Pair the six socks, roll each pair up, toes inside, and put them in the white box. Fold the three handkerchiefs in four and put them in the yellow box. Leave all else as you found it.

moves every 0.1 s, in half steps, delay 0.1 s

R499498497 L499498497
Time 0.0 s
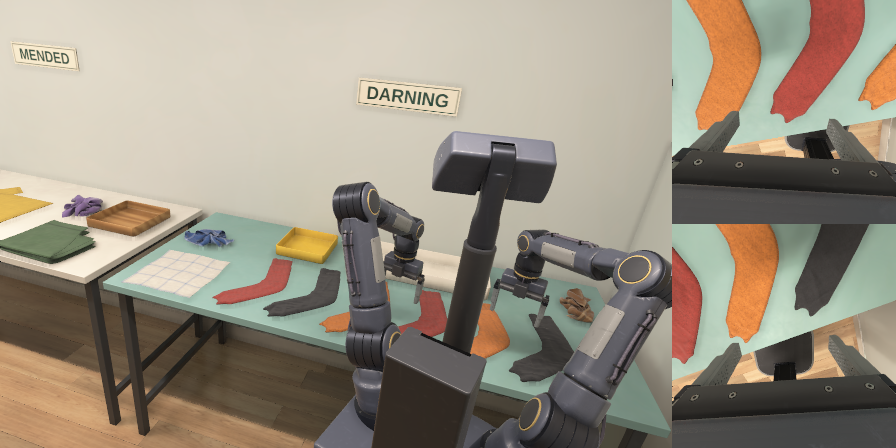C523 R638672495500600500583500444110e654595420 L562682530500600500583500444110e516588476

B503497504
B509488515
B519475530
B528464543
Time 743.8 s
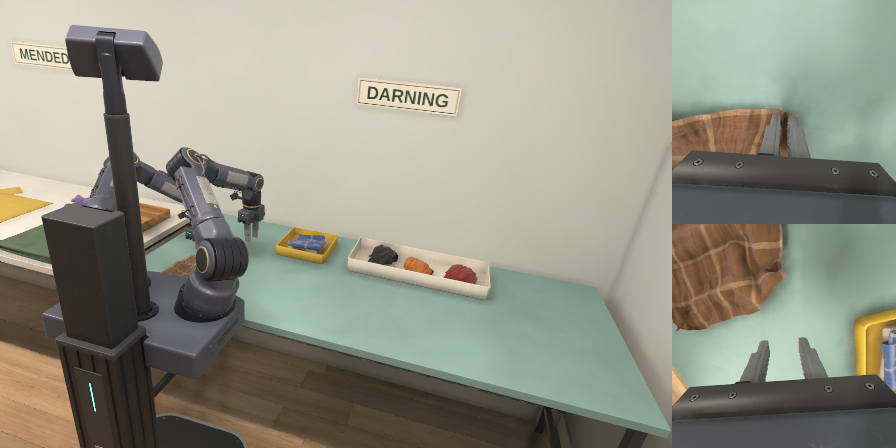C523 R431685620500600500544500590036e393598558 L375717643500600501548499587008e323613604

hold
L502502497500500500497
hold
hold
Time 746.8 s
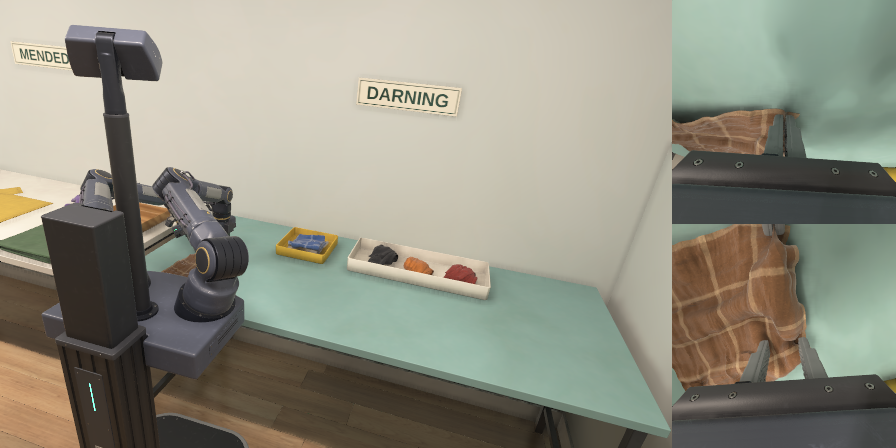C523 R401704629500600500547500588036e382614559 L372715644546585474548500587002e302633602

R504532505499494502500
R504532501
R501534498
R501534496
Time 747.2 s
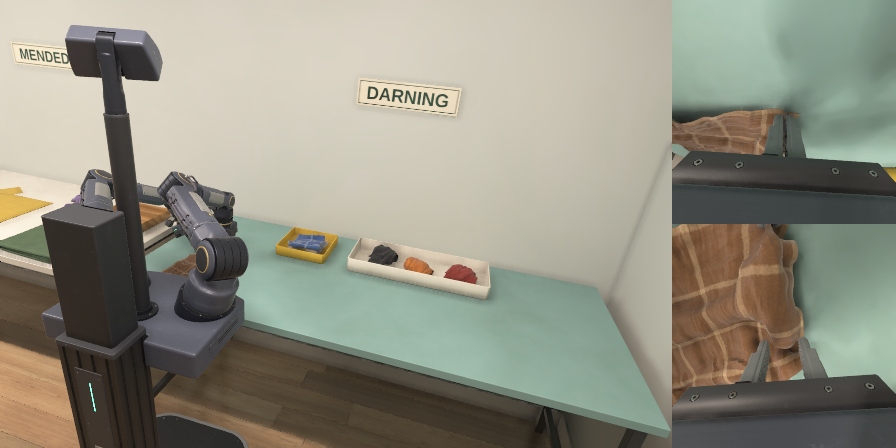C523 R402710631500600499544501590036e384619562 L372715645546585474548500587002e302633602

R501530496
R502518497
R501506498
hold
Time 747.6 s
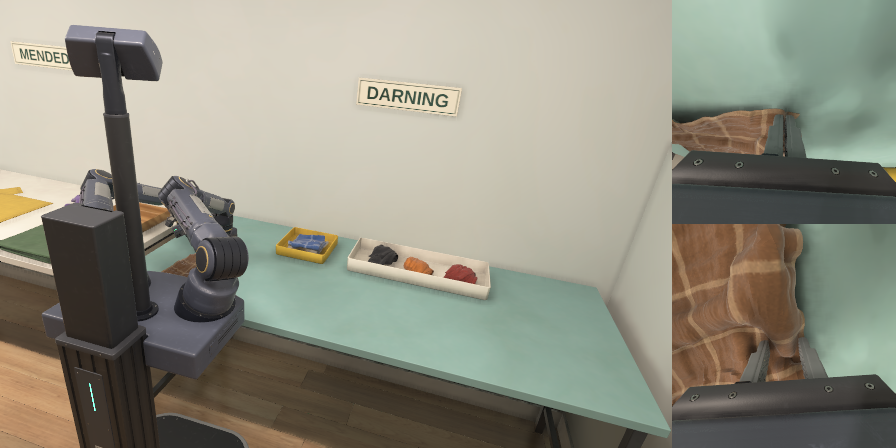C523 R402717630500600499544501590036e384622563 L372715645546585474548500587002e302633602

hold
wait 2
R501500498
R501504498
R502506497
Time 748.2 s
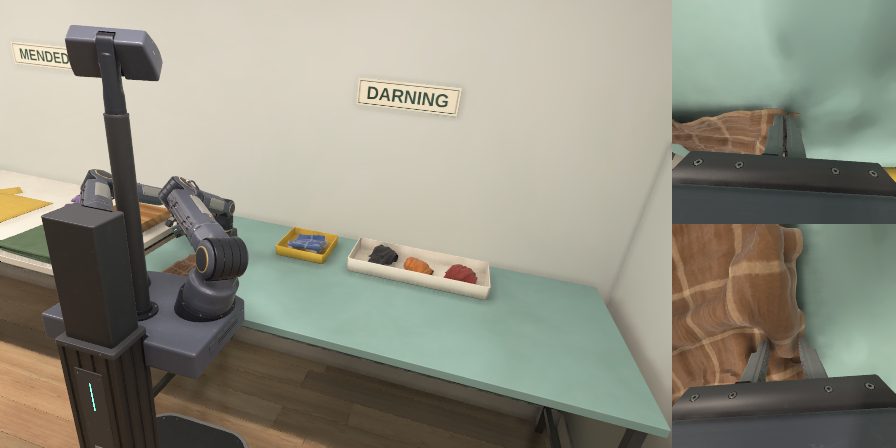C523 R402717630500600499544501590036e384622563 L372715645546585474548500587002e302633602

R502504497
R502504497
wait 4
R502506497500500500500
R501504498
R501504496500500500500
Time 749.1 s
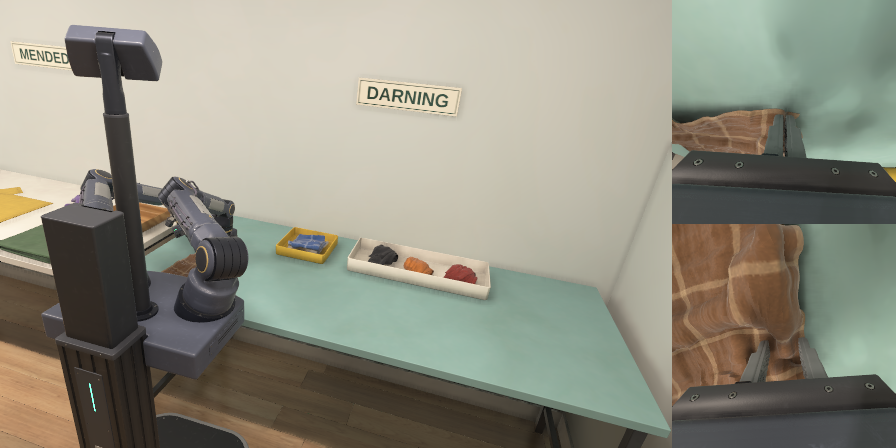C523 R402718631500600500544500590036e383623563 L372715644546585474548500587002e302634602

hold
hold
R502504497500500500500 L501498498
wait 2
R501504496500500500497
R500504493
hold
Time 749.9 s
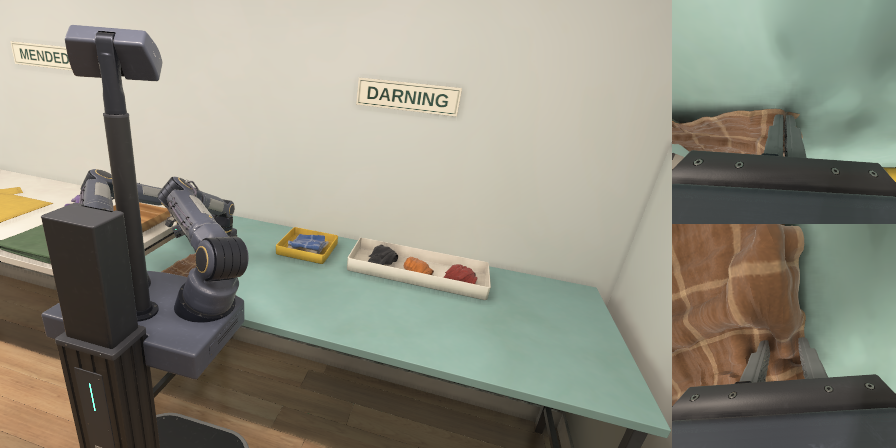C523 R402718631500600501544499590036e383623563 L372715645546585474548500587002e302634602

R498504492
R498504492
R498504492500500500497
R501504491
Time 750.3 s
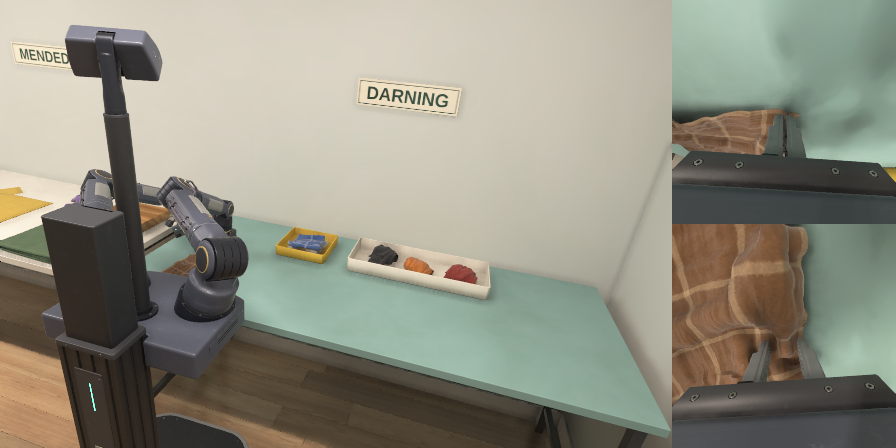C523 R402718630500600501544499590030e383622562 L372715645546585474548500587002e302634602

R500504493500500500497
R498504492
R498504492500500500497
R498504492
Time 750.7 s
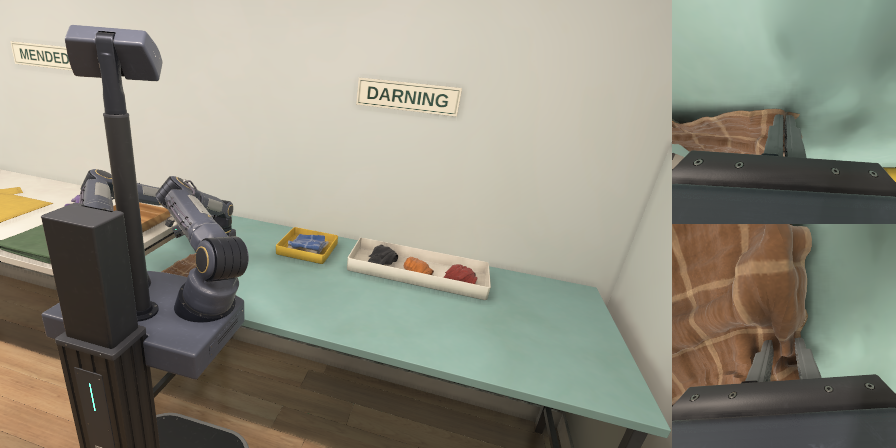C523 R401718629500600501544499590024e382622562 L372715645546585474548500587002e302634602

R500504493500500500497
R499504490
R499504490500500500497
hold
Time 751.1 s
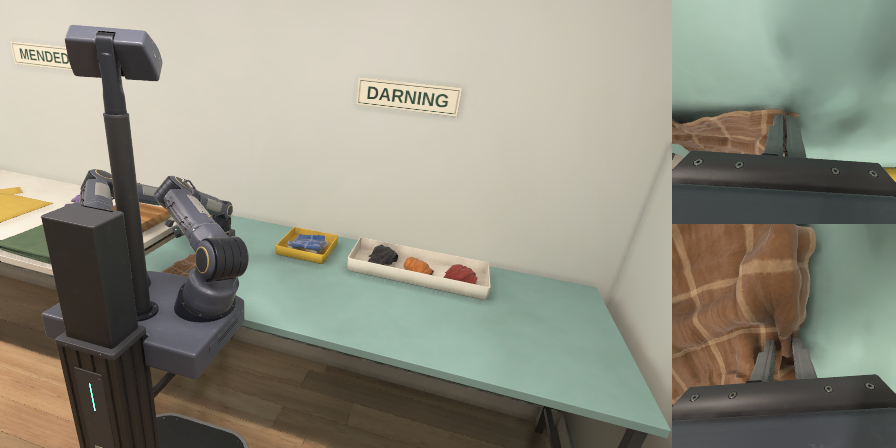C523 R401718628500600501544499590018e381622561 L372715645546585474548500587002e302634602

R500504493500500500497
R498504492
R498504492499500502497
hold
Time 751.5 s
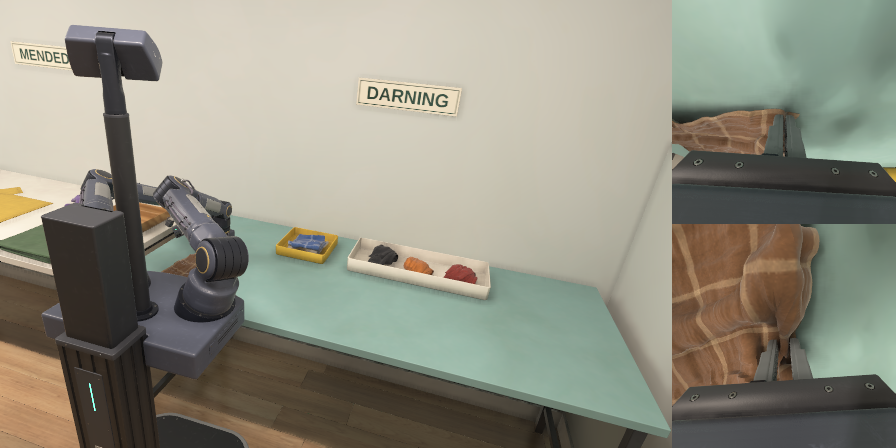C523 R401718627500600501544499590012e381621560 L372715645546585474548500587002e302634602

R500504493500500500497
R499504490
hold
hold
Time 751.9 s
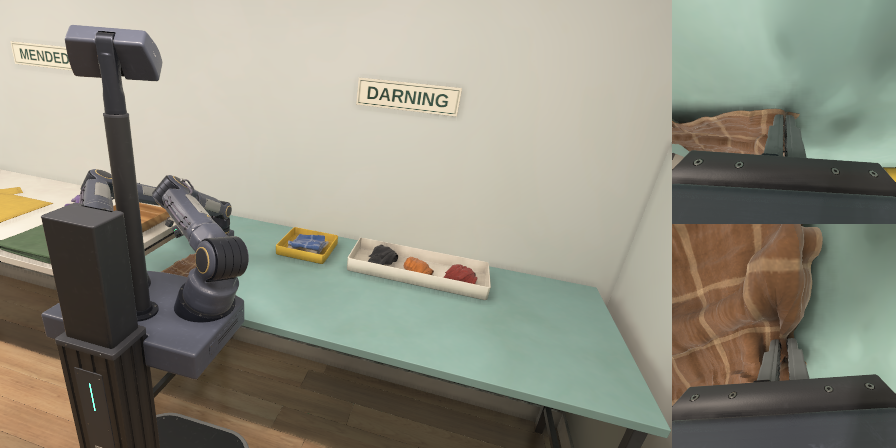C523 R400718627500600501544499590009e380621560 L372715645546585474548500587002e302634602

hold
R501504496499500502497
R501502496499500502506
R502502497500500500497
hold
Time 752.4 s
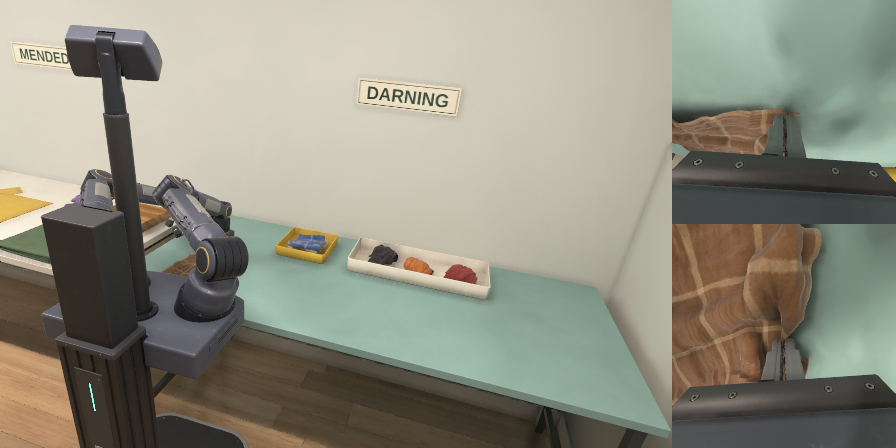C523 R400718626500600501544499590003e380621560 L372715645546585474548500587002e302634602

R499502497498500499497
hold
hold
hold
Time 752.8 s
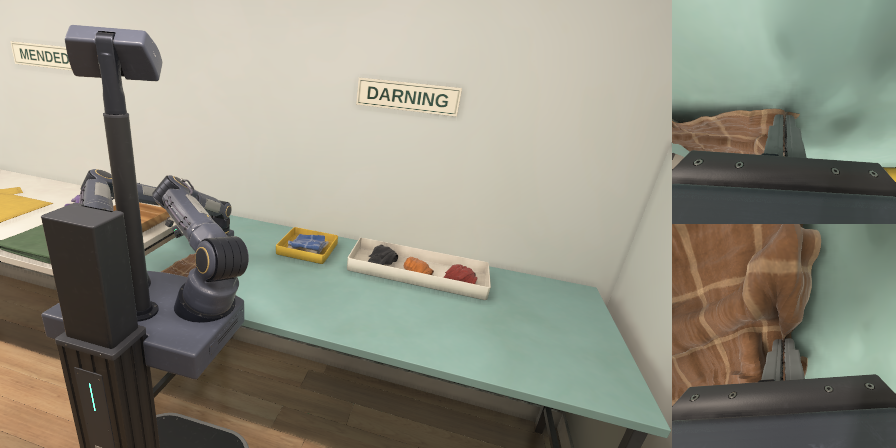C523 R400718627500600500544500590002e380621560 L372715645546585474548500587002e302634602

hold
hold
R507494504500498500506 L499492502504496505500
R510486514500496500500 L497486508505494510500
R513480520 L497484512506494513500
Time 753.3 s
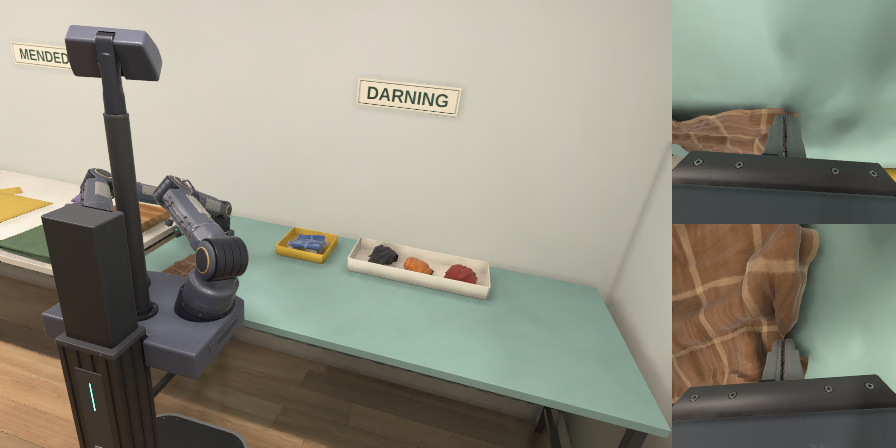C523 R401717627500600500544500590002e381621560 L372714645545586477547500588002e302633602

R514478523502498501500 L498486513507494512500
R514480523501496503500 L498486513505494510500
R512482525 L500486514503496509500
R512486525500496500500 L501486517505496508500
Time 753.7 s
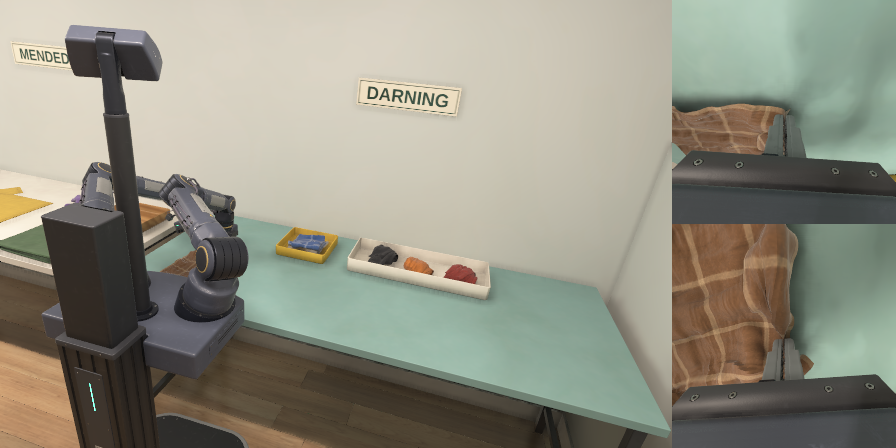C523 R403713633499600500541500591002e384621563 L371712648539590481543500590002e304627602

R512486525 L502486518506496506500
R511486524500496500500 L504486519504494505500
R510486525 L506486520501496506500
R511486527500498500500 L506488523501496506500
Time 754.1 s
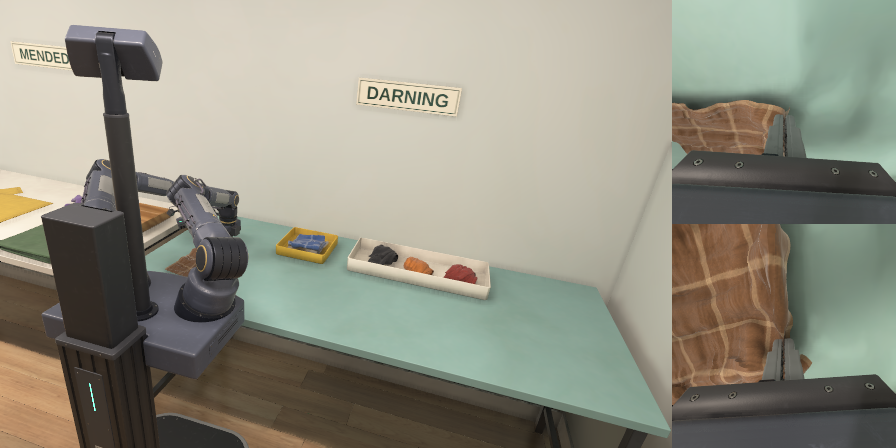C523 R405710638499600500539500592002e389622566 L372709653535592485540500592002e307625603

R511488527501498498500 L506490523502496504500
R510488525500496500500 L506490523502496504500
R510488525 L506490520502496504500
R507492514 L504492512
